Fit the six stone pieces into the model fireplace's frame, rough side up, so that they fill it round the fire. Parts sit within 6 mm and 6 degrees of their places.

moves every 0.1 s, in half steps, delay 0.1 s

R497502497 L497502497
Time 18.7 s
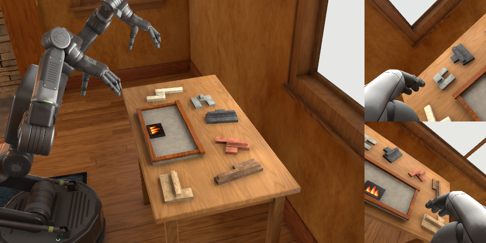C533 R424656537500600500599500510096t515488623i521606624m504606625r487607622l472604602e383664481 L453655634500600500401500490096t515512623i521394624m504394625r487393622l472396602e394647692

R498504496 L499504498
R498504496
Re501488502 L496500495e501496502
Re497484499 Le500490504
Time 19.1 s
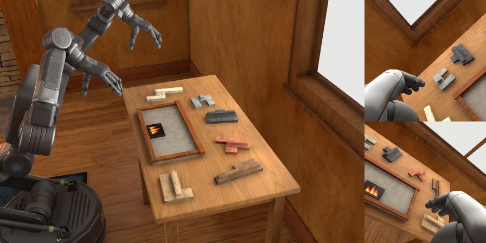C533 R424656537500600500600500510096t515488623i521606624m504606625r487607622l472604602e383664480 L454656635500600500401500490096t515512623i521394624m504394625r487393622l472396602e395647692

Re494482496 L497502499e499488507
Re494482496 Le499490507
R502506499e491478495 Le498484505
R502506499e486476493 L501506497e496480506
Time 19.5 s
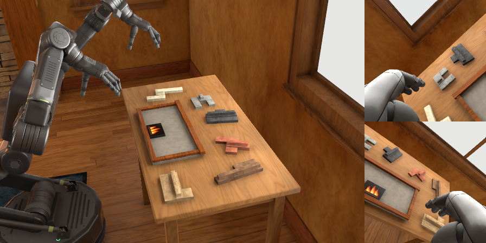C533 R424656537500600500599500510096t515488623i521606624m504606625r487607622l472604602e380662479 L453655635500600500401500490096t515512623i521394624m504394625r487393622l472396602e393643693

Re483474492 Le494478507
Re483472492 Le494476507
Re482468493 Le492472506
Re479466492 Le492472506
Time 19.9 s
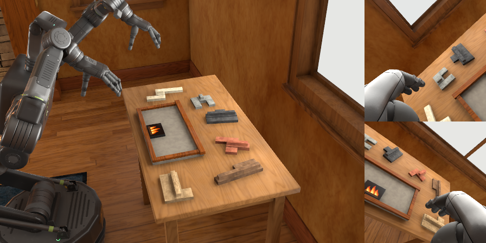C533 R424656537500600500599500510096t515488623i521606624m504606625r487607622l472604602e376657476 L453656634500600500401500490096t515512623i521394624m504394625r487393622l472396602e391638695

Re479464492 Le492472506
Re480462493 Le489468505
Re480462493 Le490470502
Re483466496 Le492474501
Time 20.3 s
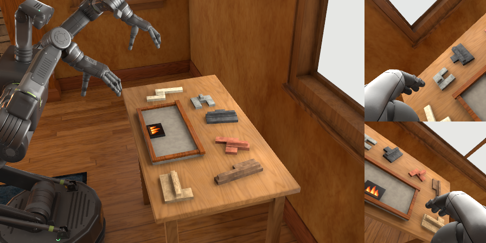C533 R424656537500600500599500510096t515488623i521606624m504606625r487607622l472604602e369650473 L453656634500600500401500490096t515512623i521394624m504394625r487393622l472396602e388631697

Re488468498 Le494478501
Re490470498 Le494478501
Re490468498 L497500499e494476501
R497500497e488464498 Le494474501
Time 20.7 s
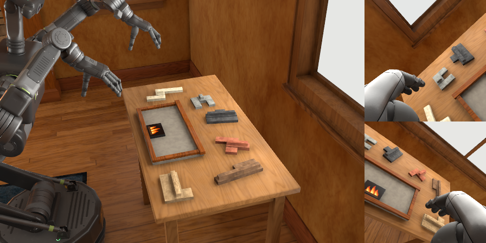C533 R424656537500600500599500510096t515488623i521606624m504606625r487607622l472604602e365645472 L453656634500600500401499490096t515512623i521394624m504394625r487393622l472396602e386626697

Re488462498 L497500497e494474501
R497502497e488460498 Le495474498
Re488460498 Le495472498
Re491460499 Le495472498
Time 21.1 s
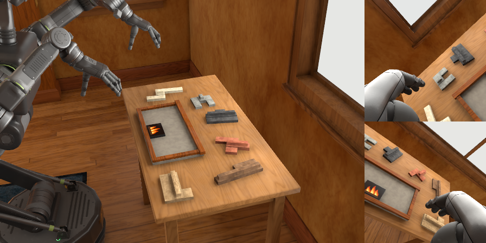C533 R424656537500600500599500510096t515488623i521606624m504606625r487607622l472604602e361638470 L453656634500600500401500490096t515512623i521394624m504394625r487393622l472396602e385620697

Re494460501 L497500499e495474498
Re496466502 Le496480500
R497500497e499472503 Le497484499
Re501478502 L498500496e498488496
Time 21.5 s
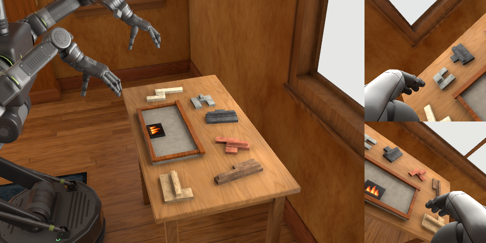C533 R424656537500600500599500510096t515488623i521606624m504606625r487607622l472604602e357631470 L453656635500600500401500490096t515512623i521394624m504394625r487393622l472396602e383614697

Re503480503 Le498488496
hold
R499498498e506484504 L497496497e499494498
hold
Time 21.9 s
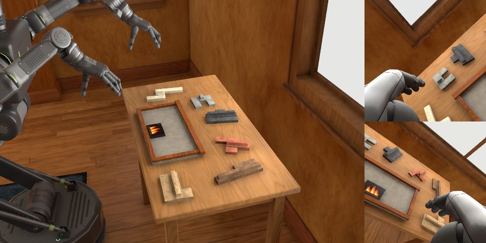C533 R424656537500600500599500510096t515488623i521606624m504606625r487607622l472604602e356628469 L453656634500600500401500490096t515512623i521394624m504394625r487393622l472396602e383612697

hold
R497502497
hold
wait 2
B502497499
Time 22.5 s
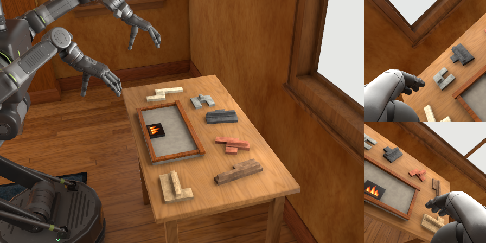C533 R424656537500600500599500510096t515488623i521606624m504606625r487607622l472604602e356628469 L453655634500600500401500490096t515512623i521394624m504394625r487393622l472396602e383611697

B506492497
B511485495
B516478492
L496498486 B521472489
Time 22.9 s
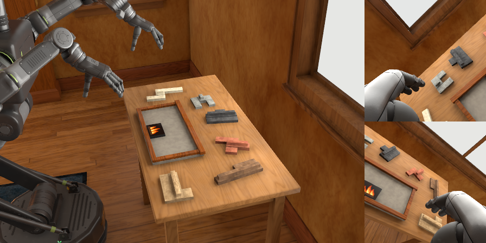C533 R427656534500600499600500509096t515488623i521606624m504606625r487607622l472604602e357628466 L457656631500600499400499490096t515512623i521394624m504394625r487393622l472396602e386611693

B525466486
B529459483
B531454482
B534451482
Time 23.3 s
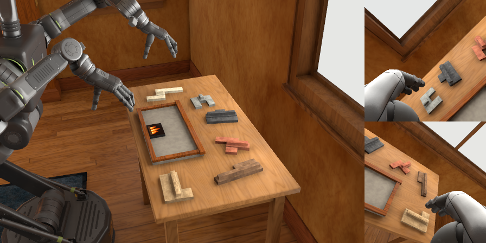C533 R438657511499600500600501505096t515488623i521606624m504606625r487607622l472604602e362629450 L472656607499600500400499495096t515512623i521394624m504394625r487393622l472396602e401610677

B538448482
B539447481
B541445480
B541443479
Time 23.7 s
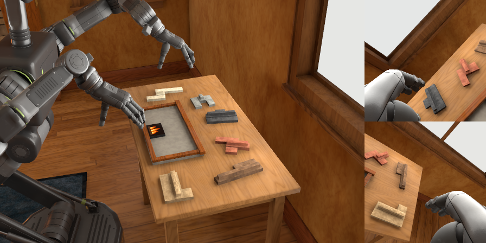C533 R449656484500600499600500499096t515488623i521606624m504606625r487607622l472604602e371628427 L489655578500600500400500501096t515512623i521394624m504394625r487393622l472396602e421609654

B541442479
B541442479
B540444480
B538447480
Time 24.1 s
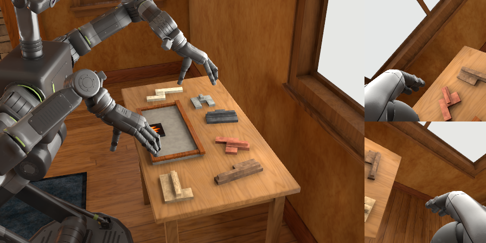C533 R462656452500600500600500493096t515488623i521606624m504606625r487607622l472604602e379629400 L507655543500600500400500507096t515512623i521394624m504394625r487393622l472396602e444609624

B535451482
B532455484
B529459485
B525465487
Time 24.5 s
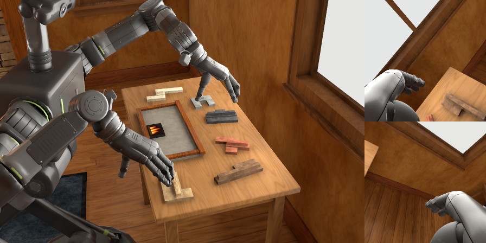C533 R471656425500600500599500487096t515488623i521606624m504606625r487607622l472604602e386628377 L521655514500600500401500512096t515512623i521394624m504394625r487393622l472396602e463609597

B521471489
B517477492
B512483494
B507490496
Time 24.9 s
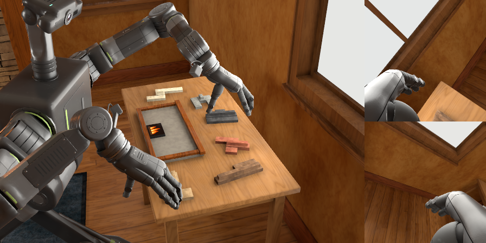C533 R475656409500600500599500484096t515488623i521606624m504606625r487607622l472604602e389628362 L528655496500600500401500515096t515512623i521394624m504394625r487393622l472396602e473609579

hold
hold
hold
hold
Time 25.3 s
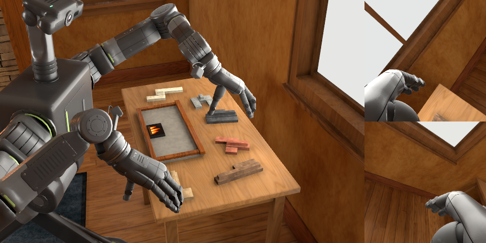C533 R475656407500600500599500484096t515488623i521606624m504606625r487607622l472604602e390628359 L528655494500600500401500516096t515512623i521394624m504394625r487393622l472396602e475609576

hold
L497502497
hold
hold
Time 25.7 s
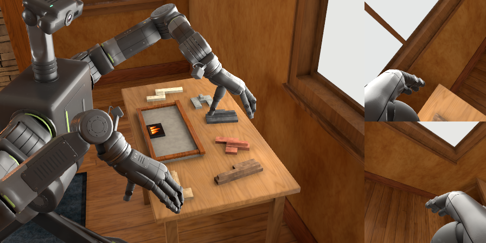C533 R475656407500600500599500484096t515488623i521606624m504606625r487607622l472604602e389629359 L529655493500600500401500516096t515512623i521394624m504394625r487393622l472396602e475609575

hold
hold
R496502502 L497502503
Lr500504501
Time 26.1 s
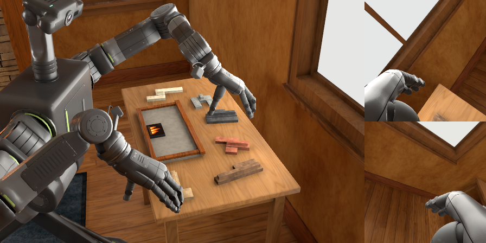C533 R475656407500600500599500484096t515488623i521606624m504606625r487607622l472604602e389628359 L529655494500600500401500516096t515512623i521394624m504394625r487393622l472396602e475609575

Li501500500m501500500r500524499l501512505
Li502500500m502500500r501558481l504543504
Li502500500r502559455l507562480
Lr503537450l506549456
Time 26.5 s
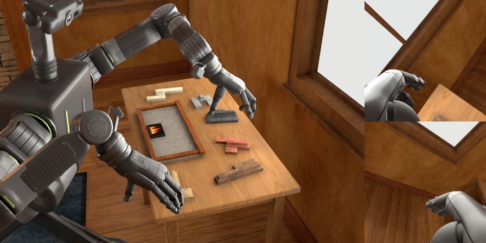C533 R475657407500600500599500484096t515488623i521606624m504606625r487607622l472604602e389629359 L529655494500600500401500516096t515512623i522395624m505394625r488438613l474426609e475609576

Lr501511468l503522458
Lr501501489l501502478
Ll500499492
L490506502t500497501i501507501m500504500r500499496l500499496
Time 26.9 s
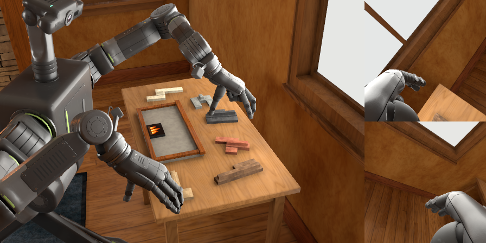C533 R475657407500600500599500484096t515488623i521606624m504606625r487607622l472604602e389629359 L529655494500600500401500516096t515512623i523394624m506394625r490461570l479461562e475609576

L475524502500498500500t500491501i501512501m500509500
L458546503500494500500t500489501i500514501m500512500
L438568503500488500500t500489500i500512500m500512500
L423582503500484500500t500488500i500511500m500512500
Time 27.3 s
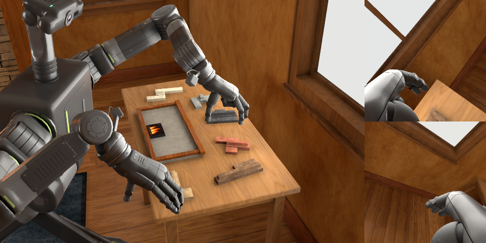C533 R475657407500600500599500484096t515488623i521606624m504606625r487607622l472604602e389629359 L523662494500600500401500513081t515502624i524408626m506404625r490460567l479461560e476611577

L418588502500482500500t500488500i500511500m500512500
L418588502500482500500t500486500i500511500m500512500
L416592501501480502500t500488500i500505500m500511500
L416594501501480502500t500496500i500504500m500505500
